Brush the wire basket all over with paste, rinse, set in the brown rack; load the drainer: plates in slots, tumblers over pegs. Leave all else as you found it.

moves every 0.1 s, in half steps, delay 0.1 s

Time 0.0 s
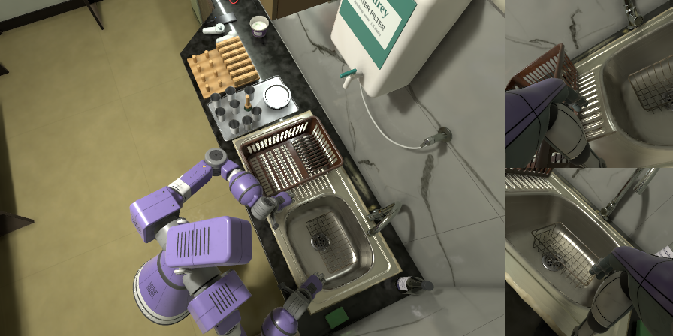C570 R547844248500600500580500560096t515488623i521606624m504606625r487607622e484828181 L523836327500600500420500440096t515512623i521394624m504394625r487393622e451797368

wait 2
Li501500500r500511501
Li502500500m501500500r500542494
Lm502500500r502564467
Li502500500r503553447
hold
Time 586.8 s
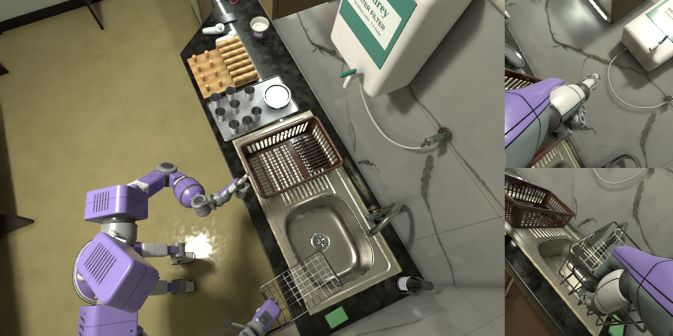C570 R505807230516598515569479569000t519549621i524554626m505542620r490543555e429798167 L493789331596495473473505404000t565405580i523460559m505462556r488464548e391827363

L534548447
L542562434
L544568430500502500500
L542572432
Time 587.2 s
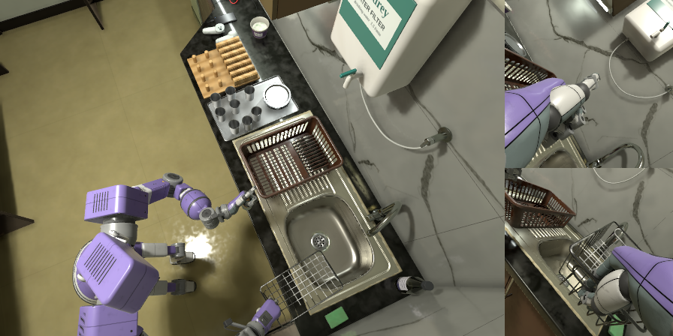C570 R505807229516598514569479569000t519549621i524554626m505542620r490543555e429798167 L502801318596495473474505404000t565405580i523460559m505462556r488464548e397834350

L541574437500504500500
R500498500 L541578443500506500500
L540584449500508502500e517508462
L535586459500508502500e516506470
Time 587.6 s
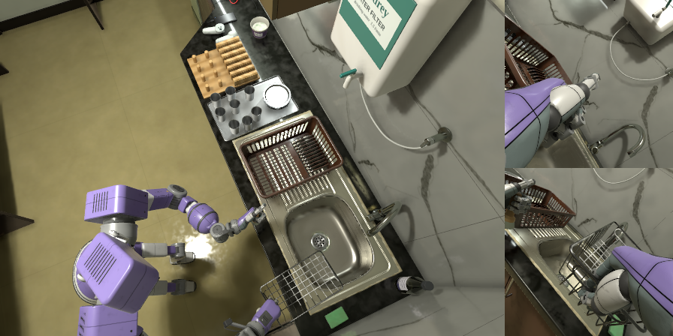C570 R505807229516598514569479569000t519549621i524554626m505542620r490543555e429798167 L510818305595495470470505405000t565405580i523460559m505462556r488464548e400837339

L527582475500506500500e509504475
L517570488500504500500e504504481
L507552495e501502490
L502536500
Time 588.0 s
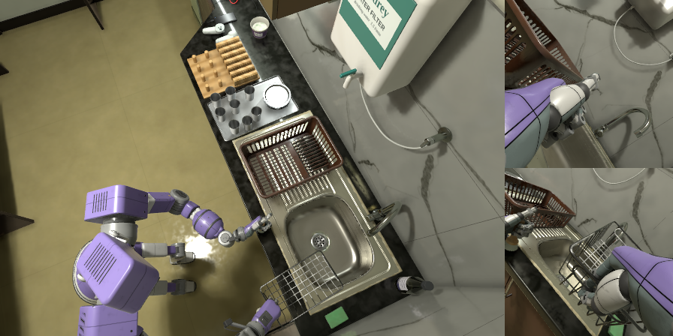C570 R505807230516598515569479569000t519549621i524554626m505542620r490543555e429799167 L515833301594494467467505406000t565405580i523460559m505462556r488464548e401838335

L500518500
L498510500
hold
hold
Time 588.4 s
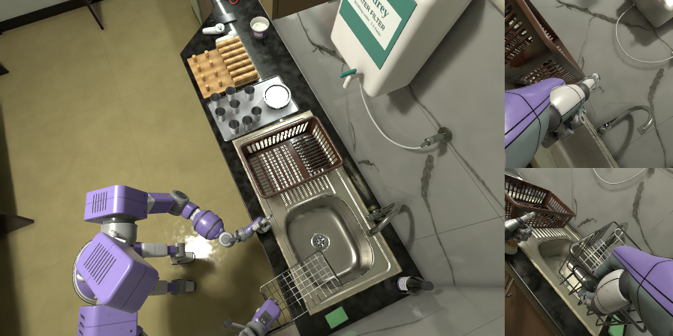C570 R505806229516598515569479569000t519549621i524554626m505542620r490543555e429799167 L515835301594495467467506406000t565405580i523461558m505462556r488464548e401838334

L500506500i500498496m500498496r499498497
L500504500i499499505m500498506r500501507
L500502500i499490528m500491531r500496531
L500500500i500465545m499465552r500475551
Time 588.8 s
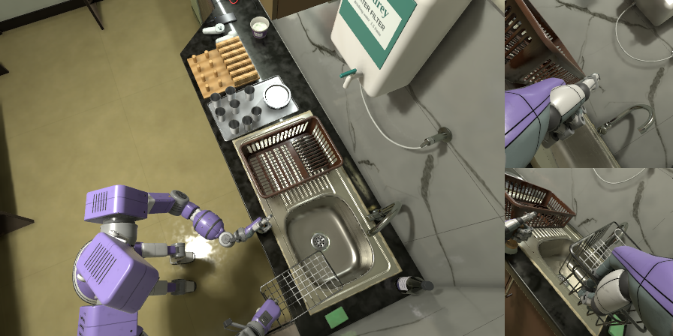C570 R505807230516598515569479569000t519549621i524554626m505542620r490543555e429799167 L515835301594496467467506406000t565405580i522460566m506462564r488466557e402838334

L500500500500500498500i501462538m499458545r499459548
Lt499499500i501467520m499461527r498460529
Lm500480507r499478509
Li500494501m500491502r499491502
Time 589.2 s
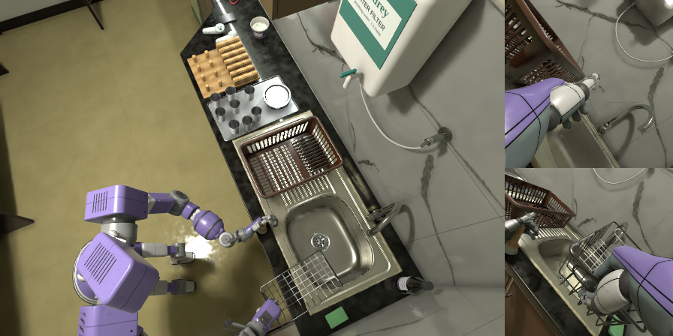C570 R505806230516598515569479569000t519549621i524554626m505542620r490543555e429799167 L515835301594495467467506406000t565405580i523422604m504419611r487425605e402838334

Lt499499499
hold
hold
hold
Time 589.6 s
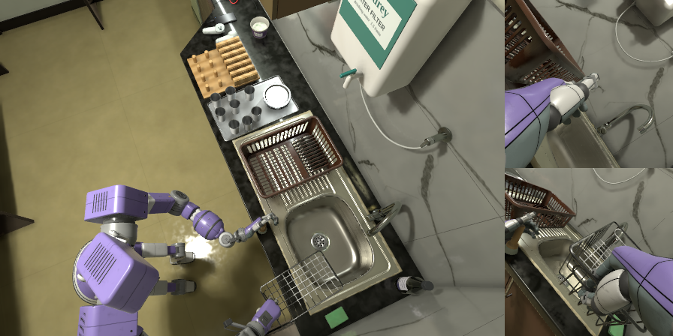C570 R505806230516598515569479569000t519549621i524554626m505542620r490543555e429799167 L515835301594495467467506406000t564404579i523420604m505416611r487422606e401838334

hold
hold
L500500502
L499500504
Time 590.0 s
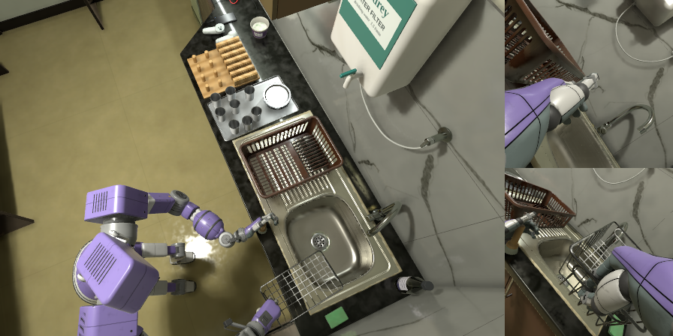C570 R505806229516598515569479569000t519549621i524554626m505542620r490543555e429799167 L515835301594495467467506406000t564404579i523420604m505416611r487422606e401838334

L499498512t499500501
L499498522
L496492533t500500501
L494482537
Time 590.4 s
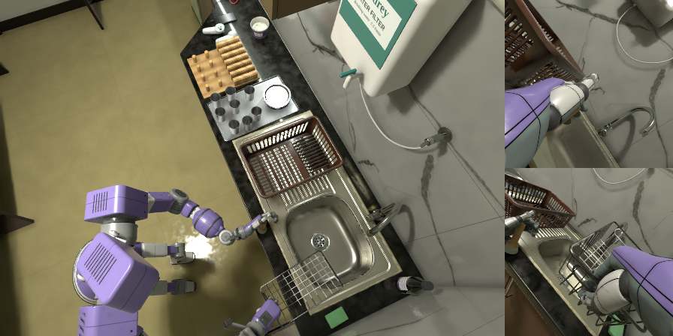C570 R506807229516598515569479569000t519549621i524554626m505542620r490543555e429799167 L514834305594495467467506406000t564404580i523420604m505416611r487422606e400838337

L491466539t501500500
L490450537
L493430527e500484536
L496416517e512482529
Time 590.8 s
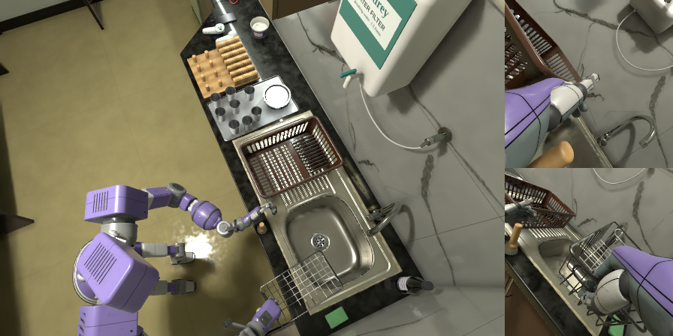C570 R505806230516598515569479569000t519549621i524554626m505542620r490543555e429799167 L513824313594495467467506406000t565404580i523420604m505416611r487422606e399836345

L499426506e514484518
L500452500
L500474500
hold
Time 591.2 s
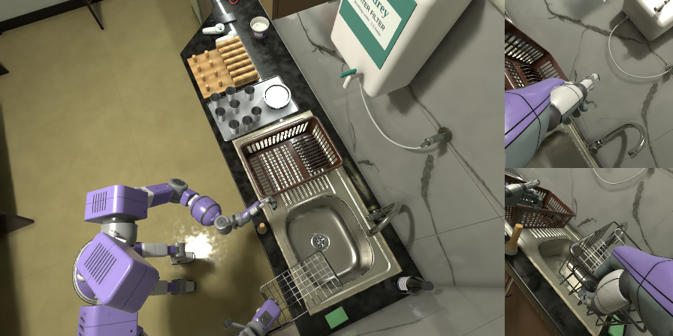C570 R505807229516598515569479569000t519549621i524554626m505542620r490543555e429798167 L512812314594495467467506406000t565404580i523420604m505416611r487422606e401833347

hold
L500500500
Li500500501
Lt507509506i500497507m500499502r500501500
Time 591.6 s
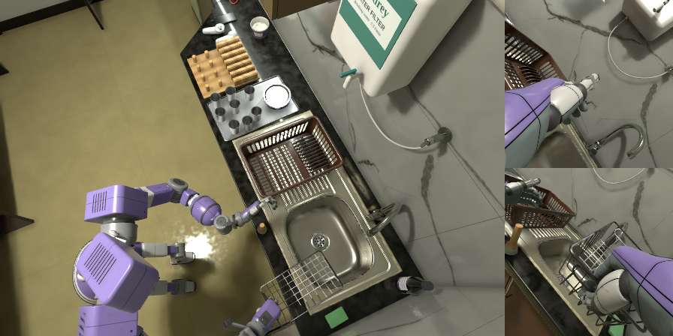C570 R505807230516598515569479569000t519549621i524554626m505542620r490543555e429799167 L512812314594495467467506406000t565404580i523420605m505416611r487422606e401833348

Lt511537523i500490516m501494506r500511496
Lt495568540i501479518m501487512r501525486
Lt459589538i501481512m501482512r503534469
Lt447575523i501487504m501487508r503527466
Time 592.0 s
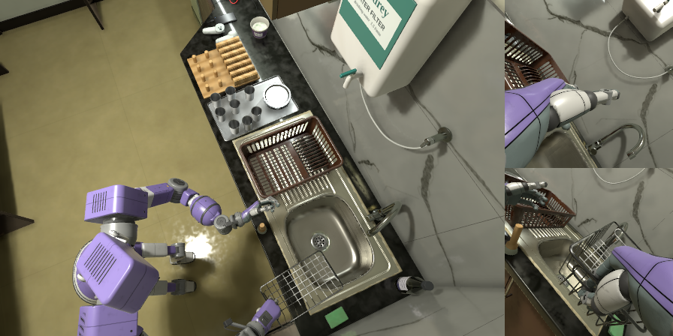C570 R505806230516598515569479569000t519549621i524554626m505542620r490543555e429798167 L512812314594495467467506406048t564464618i524399624m505403622r488446592e401833347

Lt455543507m501492503
Rt500523486i495481492 Lt479522497i500498500m501496501r501504489
Rt500522486i495482492 Lt489509497r500501496
Rt500523486 Lt494501499i500504501m500501500
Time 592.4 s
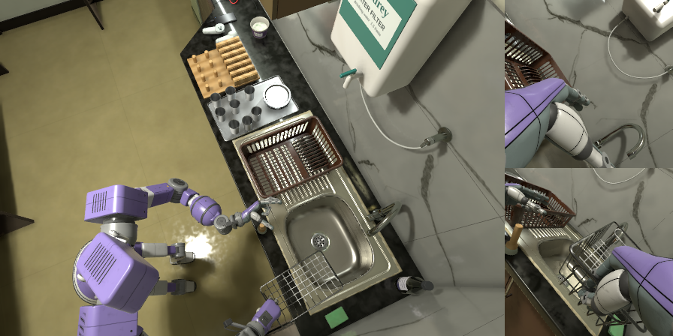C570 R505806230516598515569479569000t519549621i524554627m505542620r490543555e429798167 L512812314594495467467506406096t519510624i524394624m507394625r490460567e401833347

Ri495481491 L504496501502504498500t496492501i500510501m500508500
Rt500523487i493483492 L509490505505508493500t498486501i500512501m500512500
L515480510510516487500t499486501i500512500m500512500
Rt501524487i496480491 L522474513516522480500t500489500i500511500m500512500
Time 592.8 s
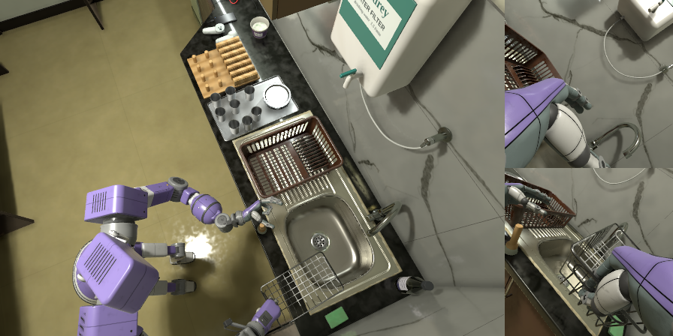C570 R505807229516598515569479569000t519548621i522556627m505542620r490543555e429799167 L514810314591491461462511408078t515498625i524407626m506405625r490460566e401832350

L526470515520526479500t500490500i500511500m500512500
L526472513522528481500t500488500i500512500m500512500
L526472511522528485500t500489500i500511500m500512500
L525476509525526487500t500496500i500502500m500502500r500500499
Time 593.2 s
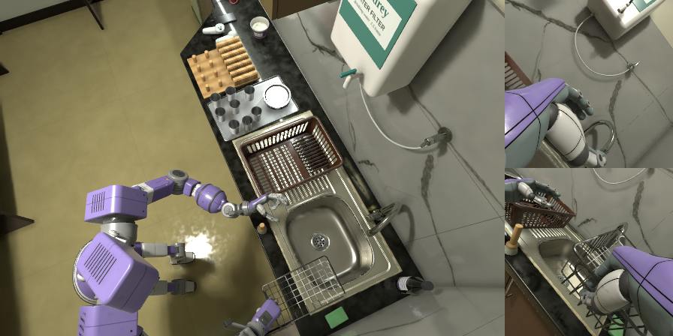C570 R505807230516598515569479569000t519549622i522556627m505542620r490543555e429799167 L520804316580487441447531421050t515485625i524421626m506419625r490460566e404826357

L523476507527526491500t500502500i500501500m500501500
L523478503530524496500t500498500i500502500m500503500
L520482502532522500500t500491499i500507499m500506499
L518484498532520502500t500500499i500501500m500501500
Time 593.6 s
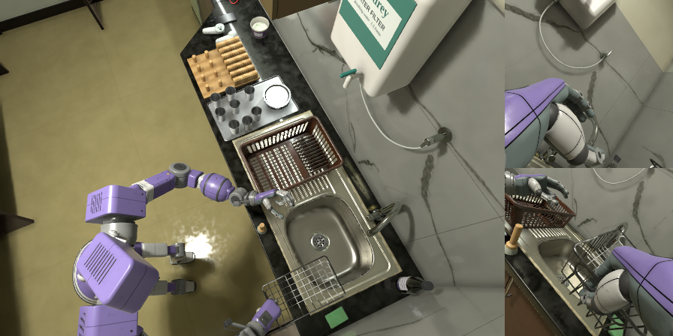C570 R505807230516598515569479569000t519549622i522556627m505542620r490543555e429799167 L524799316567499426436549441044t515483625i524424625m506423625r490460566e408817363

L514488496533518506500t500499500i500499500m500501500r500500501
L511490495535516510500t500502500i500498500
L507494493534512514500
L505496491534508516500i500501500m500501500
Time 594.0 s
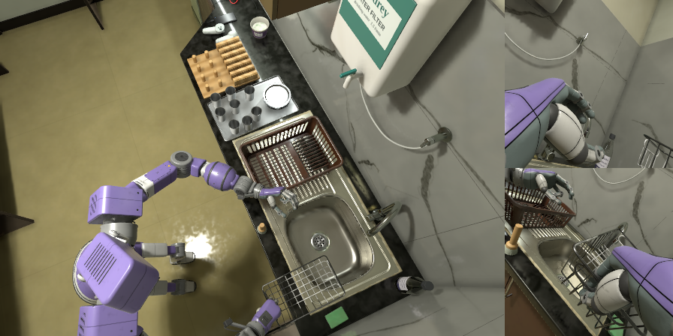C570 R505807230516598515569479569000t519549622i522556627m505542620r490543556e429798167 L527798315558522421427557462043t515482624i524424625m506424625r490460566e413804370

L501500488534506518500
L498504486535504520500
L494510485533500522500
L490510487531496522500
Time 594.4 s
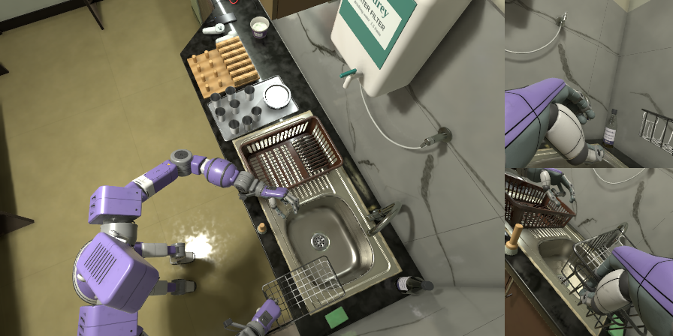C570 R505807230516598515569479569000t519549622i522556627m505542620r490543556e429799167 L526800312550549429418553479042t515482624i524425625m506424625r490460566e414805369

L488514487531494524500
L486516488529492525500
L482518488529490527500
L480520486527488527500
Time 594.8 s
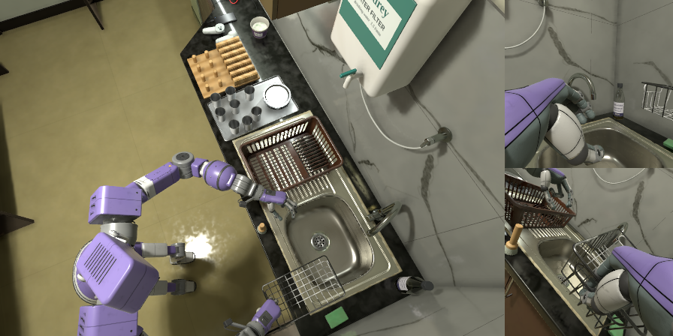C570 R505807230516598515569479569000t519549622i522556627m505542620r490543556e429799167 L523805310543572445410541484042t515482624i524425625m506425625r490460566e417804367

L478520487525486525500
L474526489524484527500
L473526491524482527500
L471526490524482527500
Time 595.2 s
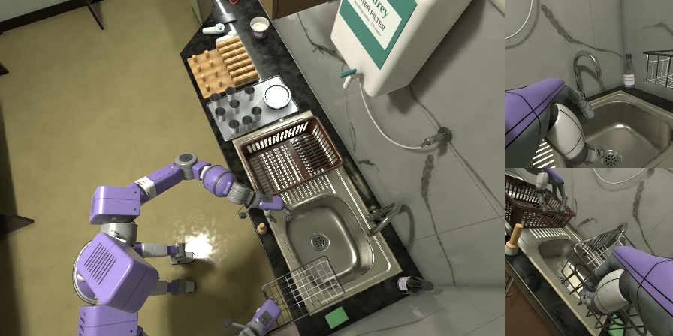C570 R505807230516598515569479569000t519549622i522556627m505542620r490543556e429799167 L517811309533587464406527479042t515482624i524425625m506425625r490460566e421802364

L469526492522480528500
L467528492521478526500
L467530494519476526500
L465530496519476526500
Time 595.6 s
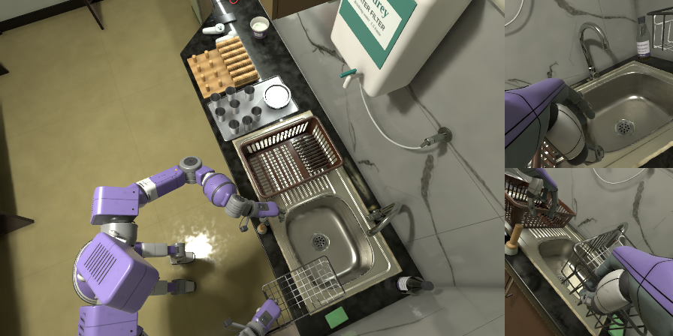C570 R505807230516598515569479569000t519549622i522556627m505542620r490543556e429799167 L509817308519597483407513466042t515482624i524425625m506425625r490460566e427800359

L463530496519476526500
L464530498517476524500
L470526500515478520500
L478520499510484517500
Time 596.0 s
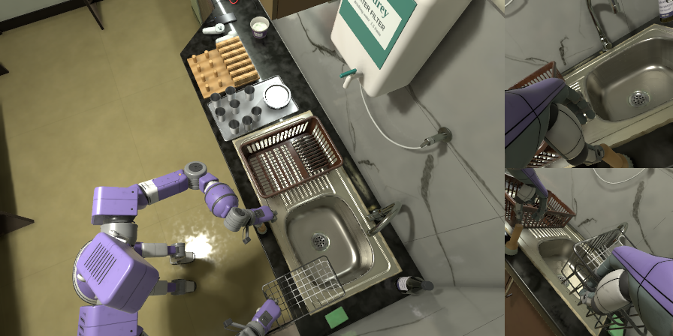C570 R505807229516598515569479569000t519549622i522556627m505542620r490543556e429799167 L502823308504600497413502451042t515482624i524425625m506425625r490460566e431800353

L486512498505490509500
L494504501502496504500
hold
hold
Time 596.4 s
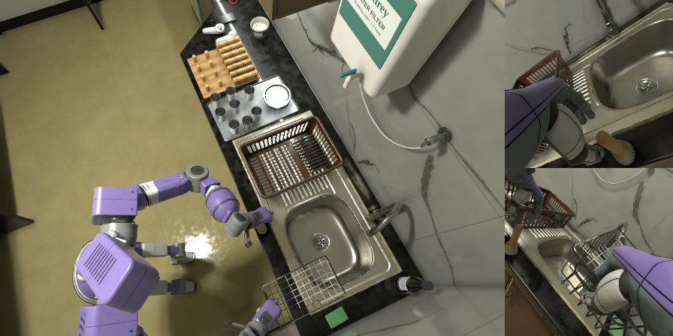C570 R505806230516598515569479569000t519549622i522556627m505542620r490543556e429798167 L499825308500600500415500447042t515482624i524425625m506425625r490460566e432800351

hold
Re501514510
R500498500500500496500e506536530
Re510552545
